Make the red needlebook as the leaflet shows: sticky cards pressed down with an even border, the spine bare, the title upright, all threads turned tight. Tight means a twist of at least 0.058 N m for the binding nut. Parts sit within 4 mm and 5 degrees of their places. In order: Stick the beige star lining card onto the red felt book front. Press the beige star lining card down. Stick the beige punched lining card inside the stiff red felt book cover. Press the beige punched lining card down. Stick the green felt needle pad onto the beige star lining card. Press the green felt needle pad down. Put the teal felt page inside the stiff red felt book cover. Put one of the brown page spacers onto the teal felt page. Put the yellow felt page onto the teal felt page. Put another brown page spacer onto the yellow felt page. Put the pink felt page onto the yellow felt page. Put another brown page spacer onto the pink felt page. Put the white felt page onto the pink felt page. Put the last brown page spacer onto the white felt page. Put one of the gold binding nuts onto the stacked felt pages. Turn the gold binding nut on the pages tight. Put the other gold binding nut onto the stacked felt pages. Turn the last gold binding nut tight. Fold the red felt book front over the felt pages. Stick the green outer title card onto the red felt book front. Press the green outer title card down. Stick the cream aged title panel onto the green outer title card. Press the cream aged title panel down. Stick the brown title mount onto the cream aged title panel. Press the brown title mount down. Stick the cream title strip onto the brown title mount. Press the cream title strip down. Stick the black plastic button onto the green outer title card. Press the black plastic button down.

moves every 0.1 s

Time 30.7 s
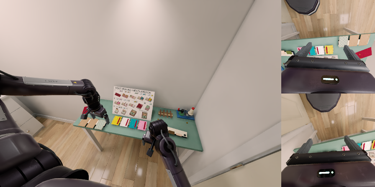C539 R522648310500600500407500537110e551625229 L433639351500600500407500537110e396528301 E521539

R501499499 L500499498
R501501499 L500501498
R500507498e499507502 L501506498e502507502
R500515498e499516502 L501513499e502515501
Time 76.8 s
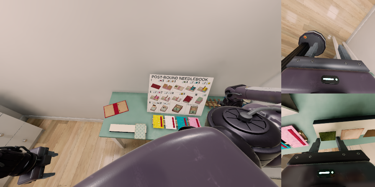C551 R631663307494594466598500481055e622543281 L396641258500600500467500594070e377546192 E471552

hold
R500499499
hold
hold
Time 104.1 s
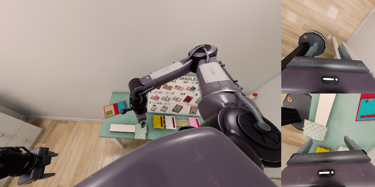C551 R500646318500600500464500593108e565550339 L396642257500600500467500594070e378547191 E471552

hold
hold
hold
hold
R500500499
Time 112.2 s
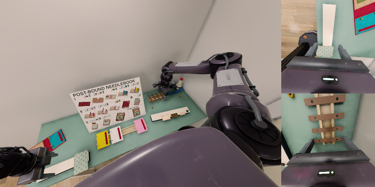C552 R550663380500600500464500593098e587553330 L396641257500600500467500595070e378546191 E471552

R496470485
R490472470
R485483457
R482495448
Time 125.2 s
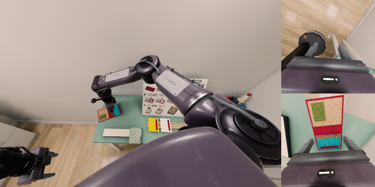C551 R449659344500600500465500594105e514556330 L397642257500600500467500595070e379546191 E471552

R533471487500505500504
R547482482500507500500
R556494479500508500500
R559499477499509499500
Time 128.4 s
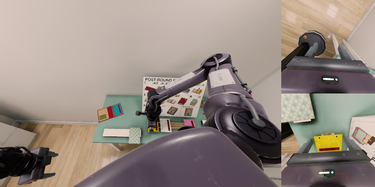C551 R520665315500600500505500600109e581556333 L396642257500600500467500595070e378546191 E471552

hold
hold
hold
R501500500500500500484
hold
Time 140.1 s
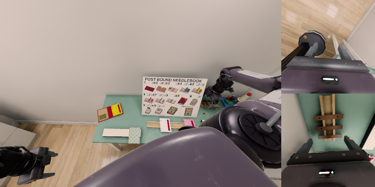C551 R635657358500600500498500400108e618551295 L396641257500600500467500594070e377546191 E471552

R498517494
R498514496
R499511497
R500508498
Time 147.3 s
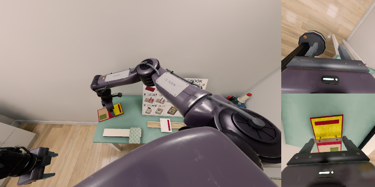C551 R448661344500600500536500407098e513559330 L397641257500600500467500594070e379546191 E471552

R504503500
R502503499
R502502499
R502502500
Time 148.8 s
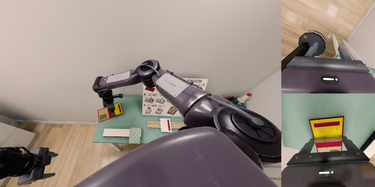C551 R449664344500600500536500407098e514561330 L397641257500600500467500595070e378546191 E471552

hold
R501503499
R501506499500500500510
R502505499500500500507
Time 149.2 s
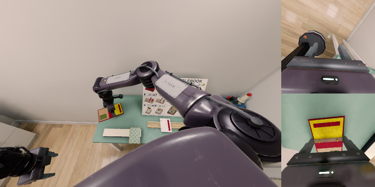C551 R449665344500600500535500407098e513562329 L397641257500600500467500595070e378546191 E471552

hold
hold
R501499500
hold
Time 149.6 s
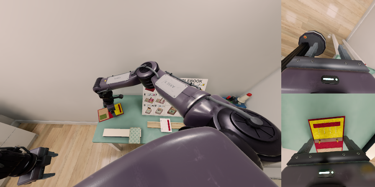C551 R449666345500600500535500407105e513562329 L397641257500600500467500594070e378546191 E471552

hold
hold
R502486499
R504473498
R517470493500502500500
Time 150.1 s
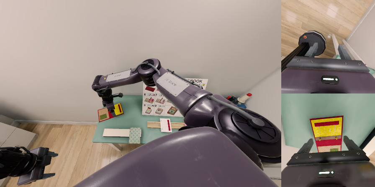C551 R449660344500600500536500407105e515559331 L397642257500600500467500595070e379546191 E471552

R533474487500503500504
R546483482500504500500e544488518
R554494478499505500500e547494515
R557499476499505500500e550498511 Le498500502
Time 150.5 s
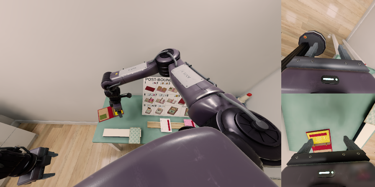C551 R467652337500600500529500404105e535553338 L397641257500600500467500595070e378546191 E471552

R557500476500504500500e549500506
R556500476500504500500e547499502
R557501476499505499500
R557499478499505500500
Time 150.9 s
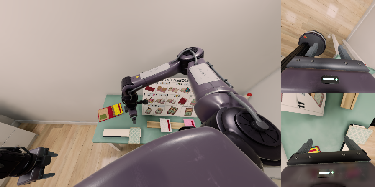C551 R492653326500600500522500403109e558553339 L397641257500600500467500595070e378546191 E471552

R558500479500505500500
R559500482500505499500
R559500485499504499500
R560500488499504500500
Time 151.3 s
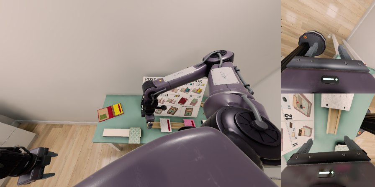C551 R518652318500600500515500401109e583553332 L396641257500600500467500594070e378546191 E471552

R561500491500505500500
R562500494500505500500
R561500496500505500500
R561500497500505499500
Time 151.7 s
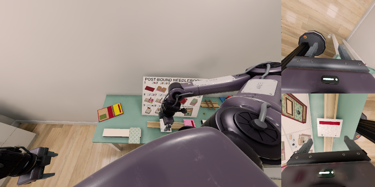C551 R544653315499600500508500400109e611551307 L396641257500600500467500594070e378546191 E471552

R561500497500505499500e538496426
R561499497500505499500e528497424
R560499497501505500500e517494428 Le499499502
R556501497501505500500e508491442
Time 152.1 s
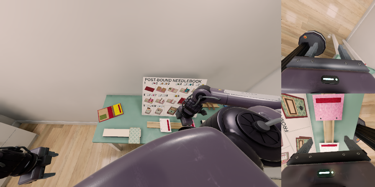C551 R571653314499600500500500400109e624549274 L396642258500600500467500595070e377546192 E471552

R548502497500504499500e503494460
R531504498
R517508499500501500500
R507506500
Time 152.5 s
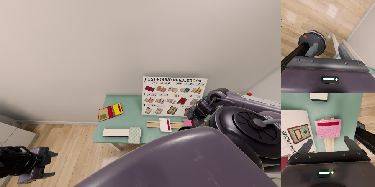C551 R586655313500600500496500400109e624547262 L396641258500600500467500594070e377546192 E471552

R502501499
hold
hold
hold
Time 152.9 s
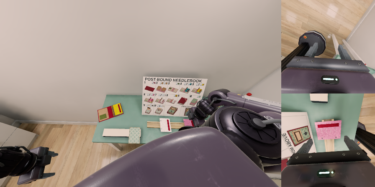C551 R586655313500600500496500400109e624546262 L396641258500600500467500595070e377546192 E471552

hold
R499500500
R498500499
hold
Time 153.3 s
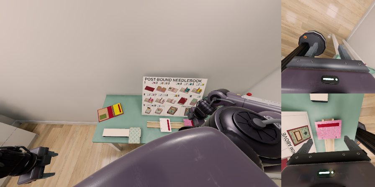C551 R586655313500600500496500400109e624547262 L396641258500600500467500594070e377546192 E471552

R500500499
hold
hold
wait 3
R500508498500501500500
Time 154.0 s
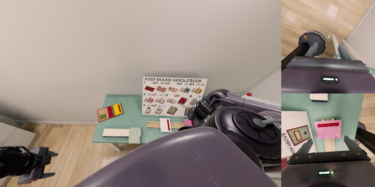C551 R586656313500600500496500400109e624547263 L396641258500600500467500594070e377546192 E471552

R499517497
R499518498
R500515498500501500500e501504509
R500512498e500505506
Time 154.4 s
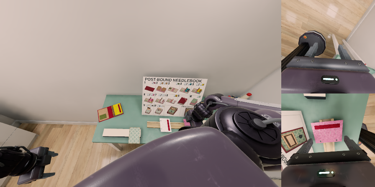C551 R585664312500600500494500400109e624548267 L396641258500600500467500594070e377546192 E471552

R500508499
R500504499
R500501499
hold
R500499499500500500484
hold
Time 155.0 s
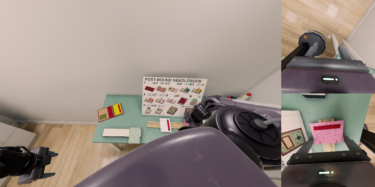C551 R585666312500600500494500400109e624549269 L396642258500600500467500594070e377546192 E471552

hold
hold
hold
hold
hold
R500500499500500500493
hold
R501500499500500500504
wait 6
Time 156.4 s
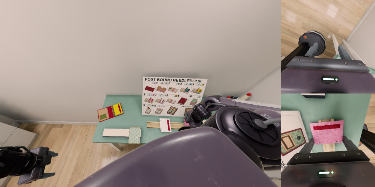C551 R585666312500600500494500400097e624549269 L396642258500600500467500595070e377546192 E471552

R500487499
R497474500
R482471500500498500500
R465474501500497500500e500504515
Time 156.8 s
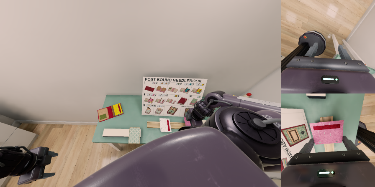C551 R582657312500600500496500400097e624547266 L396642258500600500467500594070e377546192 E471552

R451485503500496500500e498508539
R443495503500495500500e490508562
R440500503500495500500
R439500502500495500500
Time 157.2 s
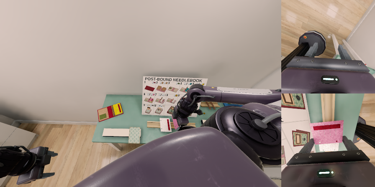C551 R561652314500600500502500400097e620550291 L396641258500600500467500595070e377546192 E471552

R438499502500495500500e455502582
R439499502500495500500e442500576
R439500503500495501500e437499564
R440500506500495501500e435499551
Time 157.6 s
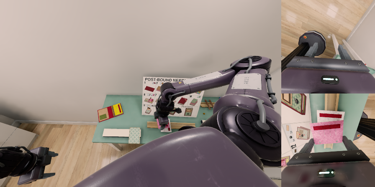C551 R531653316501600500510500401097e596551323 L396642257500600500467500595070e378546191 E471552

R440499508500494501500e434501539
R441499512500494500500
R442500515500495500500
R442500518500495501500
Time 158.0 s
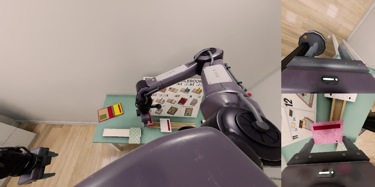C551 R505654322501600500518500402097e568552338 L396642257500600500467500595070e378546191 E471552

R444499521500495501500
R445499523500495501500e447499504
R446499523500494501500
R446499524501494501500
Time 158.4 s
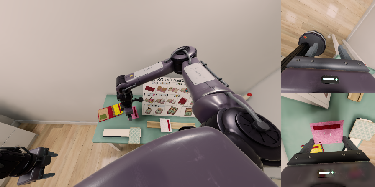C551 R479653332500600499527499404097e545552340 L397641257500600500467500595070e378546191 E471552

R446500524501495500500
R446501524500496500500
R453505521500496501500
R463511517501496501500
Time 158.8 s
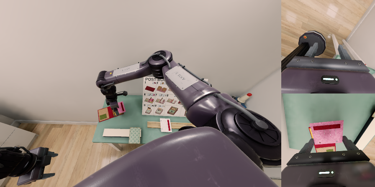C551 R456654342501600499533499406097e523554335 L397641257500600500467500594070e379546191 E471552

R480516510
R496516504
R504510501
hold
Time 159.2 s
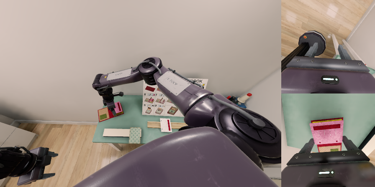C551 R450660345500600500535500406097e516559331 L397641257500600500467500594070e379546191 E471552

hold
R501500499
hold
R502502499
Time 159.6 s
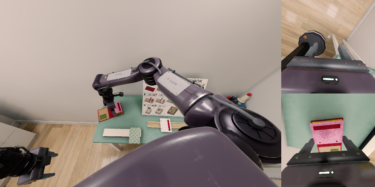C551 R450660345500600500535500406097e516559331 L397641257500600500467500595070e379546191 E471552

R503503500
R503503500
R502503499
R501503499
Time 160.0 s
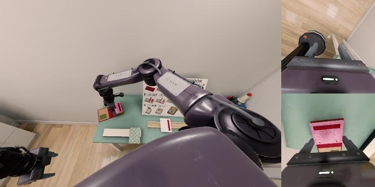C551 R450662345500600500535500406097e515560331 L397641257500600500467500594070e378546191 E471552

R501499499
hold
hold
hold
hold
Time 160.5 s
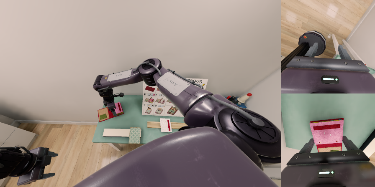C551 R450662345500600500535500406097e515560331 L397641257500600500467500595070e378546191 E471552

hold
R501496500
R501494500500501501500
R502495499
hold
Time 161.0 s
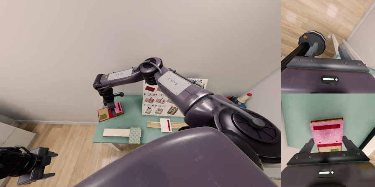C551 R450660345500600500534500406097e517559331 L397641257500600500467500595070e379546191 E471552

hold
hold
hold
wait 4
R503499499
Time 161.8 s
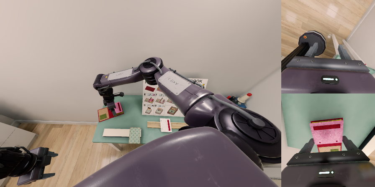C551 R451660345500600500534500406097e516559331 L397641257500600500467500594070e379546191 E471552

hold
hold
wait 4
R501500500
R500501499500499500500
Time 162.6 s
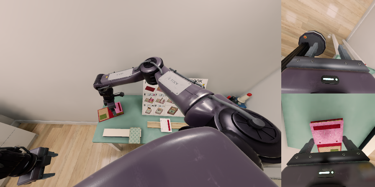C551 R451660345500600500534500406097e517559331 L397641257500600500467500594070e378546191 E471552

R500502498
R501502499
R502503500
R502503500
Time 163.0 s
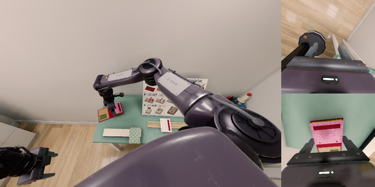C551 R450662345500600500535500406097e516560331 L397641257500600500467500595070e379546191 E471552

R502502499
R501502499
R501502499
hold
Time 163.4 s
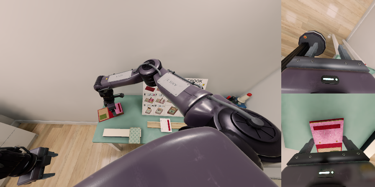C551 R450663345500600500535500406097e516561331 L397641257500600500467500595070e378546191 E471552

R502499500
hold
hold
R501502499
R501505499500500500510
